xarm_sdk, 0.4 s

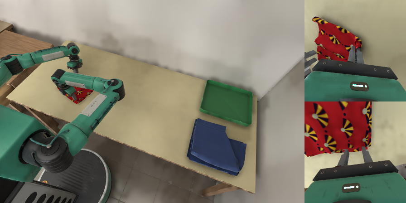R 468 87 36, 0 1 -100, -23 -97 -1, 42. L 657 189 20, -37 0 -93, 93 0 -37, 3. Base. Camera 27 -628 1006, 52 16 -84, 34 -94 4
right.set_servo_cartesian([468.3, 87.2, 36.1, -179.4, 0.1, -13.1])
right.set_gripper_position(324)
left.set_servo_cartesian([657.3, 188.8, 19.9, -158.3, 0.0, 90.2])
left.set_gripper_position(24)
base.move(0.0, 0.0, 0.0)

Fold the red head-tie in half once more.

right.set_servo_cartesian([482.2, 90.2, 36.3, -180.2, 0.1, -13.6])
left.set_servo_cartesian([657.2, 188.6, 19.8, -158.2, 0.1, 90.2])
left.set_gripper_position(10)
base.move(0.1, 0.0, 0.0)
